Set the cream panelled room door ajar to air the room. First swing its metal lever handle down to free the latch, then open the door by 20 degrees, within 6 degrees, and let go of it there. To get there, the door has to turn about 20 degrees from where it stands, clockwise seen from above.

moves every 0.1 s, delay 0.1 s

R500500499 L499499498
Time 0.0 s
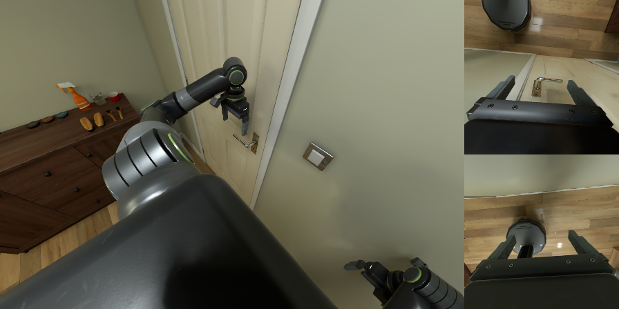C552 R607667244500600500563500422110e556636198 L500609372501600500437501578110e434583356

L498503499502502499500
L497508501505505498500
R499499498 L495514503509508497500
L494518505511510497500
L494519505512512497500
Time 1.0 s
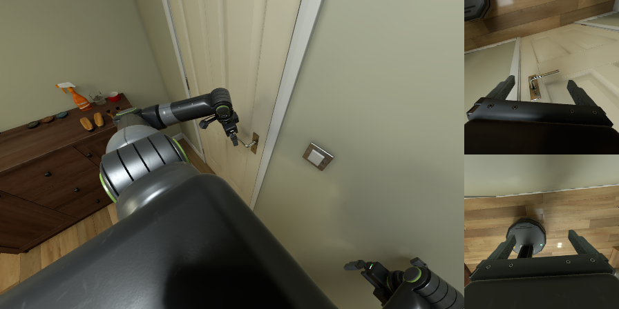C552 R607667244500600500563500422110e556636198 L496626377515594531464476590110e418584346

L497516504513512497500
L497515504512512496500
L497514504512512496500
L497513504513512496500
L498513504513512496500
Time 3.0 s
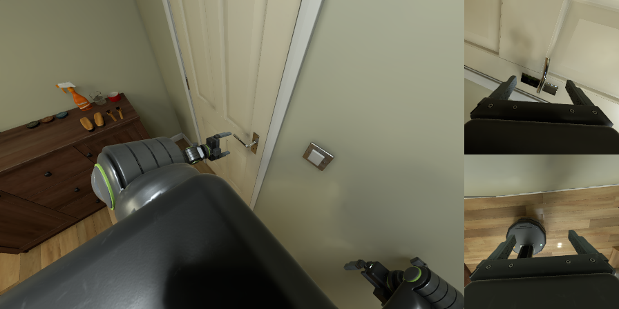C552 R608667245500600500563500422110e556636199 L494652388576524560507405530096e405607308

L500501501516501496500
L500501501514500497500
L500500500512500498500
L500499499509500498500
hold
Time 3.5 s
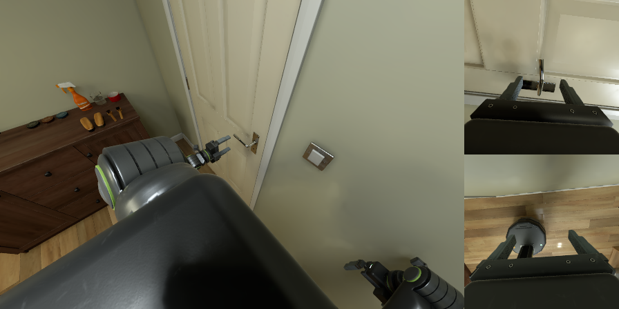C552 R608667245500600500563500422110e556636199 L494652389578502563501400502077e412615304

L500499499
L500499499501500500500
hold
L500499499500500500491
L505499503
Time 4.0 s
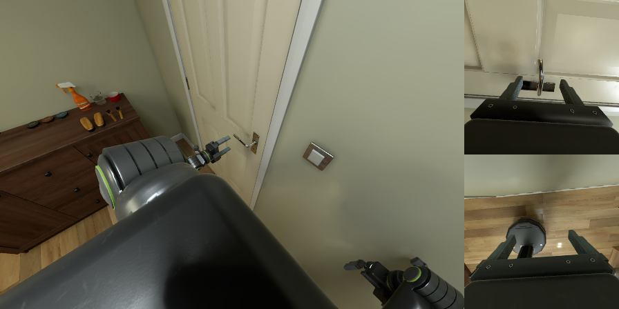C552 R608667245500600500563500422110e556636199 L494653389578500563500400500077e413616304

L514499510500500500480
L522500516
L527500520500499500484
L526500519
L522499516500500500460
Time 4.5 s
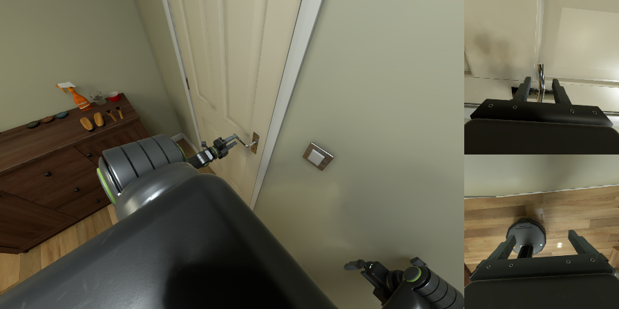C552 R608667245500600500563500422110e556636199 L505653398577500564500400500044e421620309

L515499511500500500460
L509498506500500500470
L505499503
hold
hold
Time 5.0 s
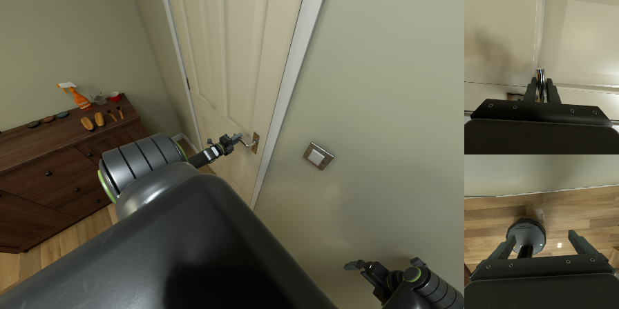C552 R608667245500600500563500422110e557636200 L511653403577500563499400501018e429622315

hold
L504500503
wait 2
L505500503501500501500
L505504503498500499500
L505509502495500496500
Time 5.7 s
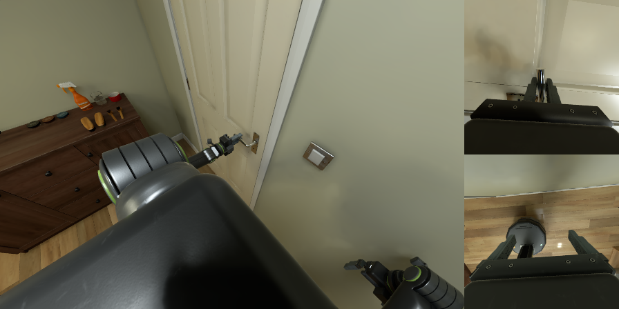C552 R608667245500600500563500422110e557636200 L511653403577500563498400502018e429622315

L506514502491500493500
L506517501488500491500
L507517500488500491500
L508517499488500491500
L509516498488500491500
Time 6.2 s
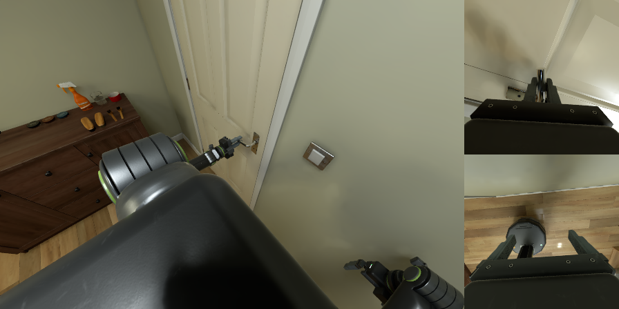C552 R608667245500600500563500422110e557636200 L511658403577499563480405523018e433624315

L509515497488500492500
L510515497488500492500
L510514496489500493500
L507511496493500495500
L503508495496501498500
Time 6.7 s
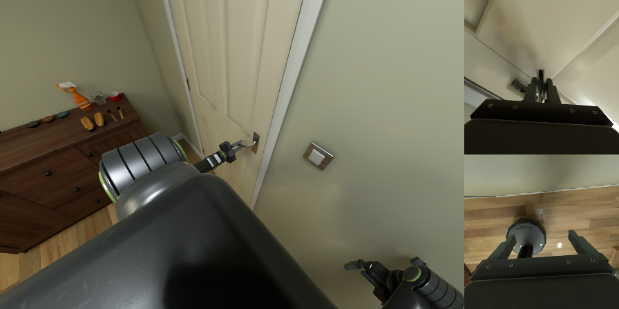C552 R608667245500600500563500422110e557636200 L513665400577499563461421546018e438627313

L496505492500502502500
L488502489505503505500
L478498485510504509500
R499499497 L470495483515505511500
L464494481516505512500
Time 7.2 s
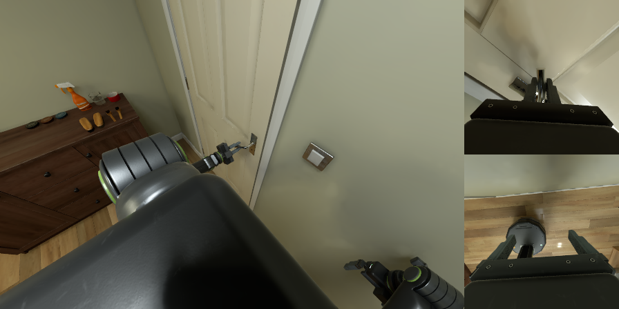C552 R607668244500600500563500423110e556636198 L508664396580500560464420548018e431625310

L463493481517505512500
R500500499 L463493482517506511500
L465493483517507511500
L465493483517507511500
L463493483517507510500
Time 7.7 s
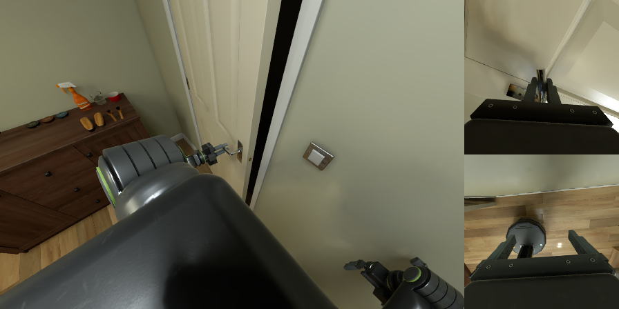C552 R608668245500600500563500422110e556636199 L490659389587499550483405528018e415616309

L463494484515506508500
L464496485513506507500
L468497487511505506500
L472499489509504504500
L478500491507503504500
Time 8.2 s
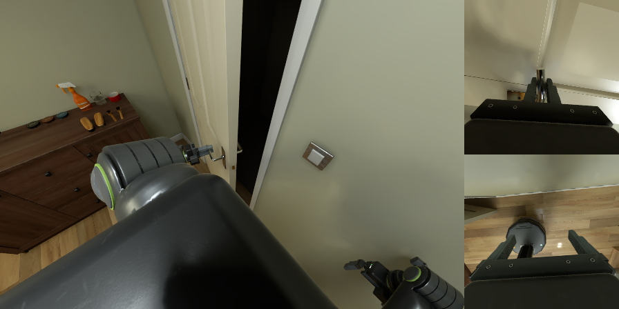C552 R608667245500600500563500422110e556636199 L471654381593499538496400508018e404606309

L482500493506502504531
L487501495505501503500
L491501496504500503500
hold
L498501498
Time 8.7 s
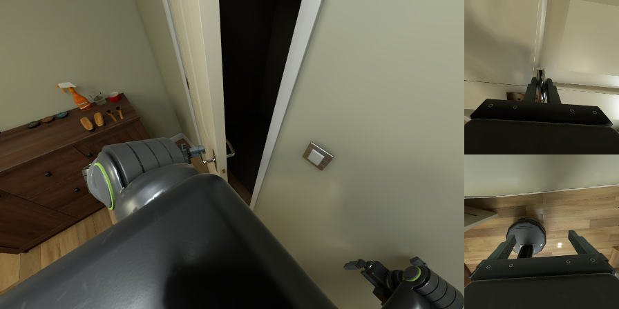C552 R608668245500600500563500422110e556636199 L462653378594499533499400502022e401603309

hold
hold
hold
hold
hold
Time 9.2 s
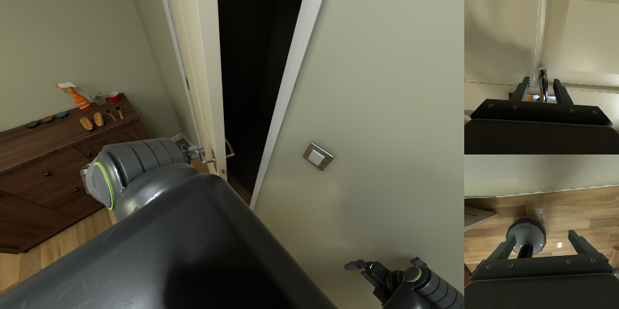C552 R608667245500600500563500422110e556636199 L462654378594500534500400500049e401602308

hold
hold
L500498498
L500498497
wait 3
L491499496500501500506
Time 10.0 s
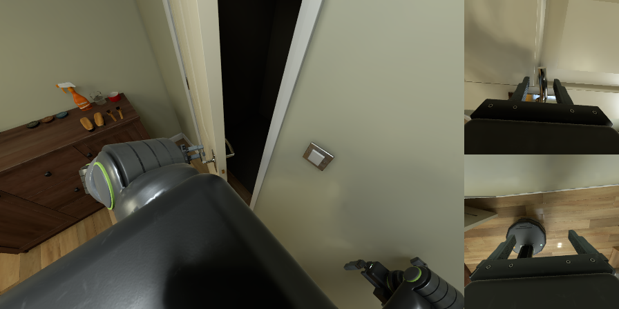C552 R608667245500600500563500422110e556636199 L462654377594500534500400500049e401602308

L481499492500501500522
L473499489
L468498487501500500540
L467498487501500500532
L469499488500500499534
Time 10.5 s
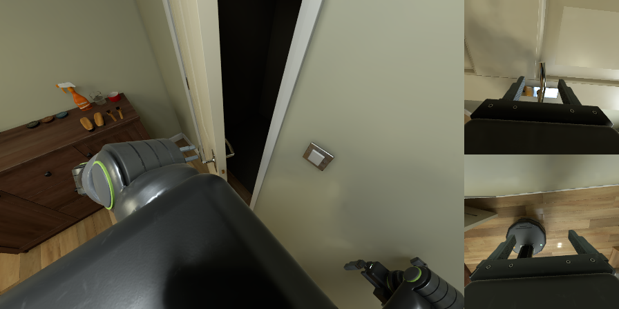C552 R608667245500600500563500422110e556636198 L451654373594500533501400500076e398599306

L477499491
L485499493
L493499496
hold
hold
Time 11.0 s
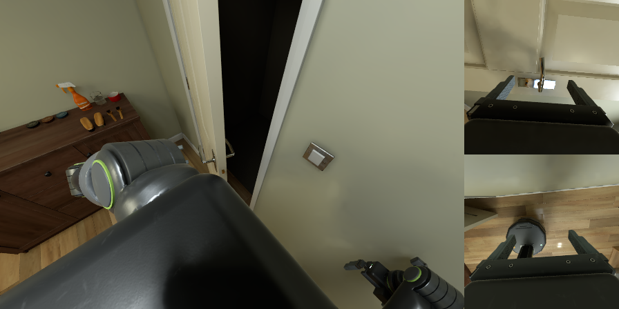C552 R608668245500600500563500422110e557636199 L440654370594500533500400500110e397598304

hold
hold
hold
hold
hold
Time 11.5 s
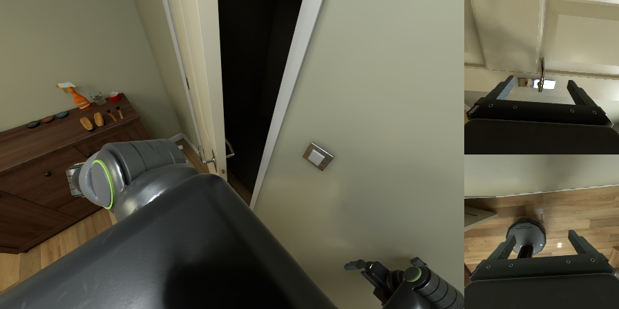C552 R608667245500600500563500422110e557636199 L440654370594500533500400500110e397598305

hold
hold
hold
hold
hold
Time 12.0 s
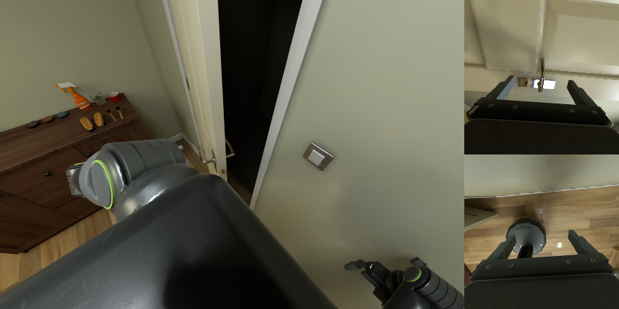C552 R608667245500600500563500422110e557636199 L440654370594500533500400500110e397598305

done
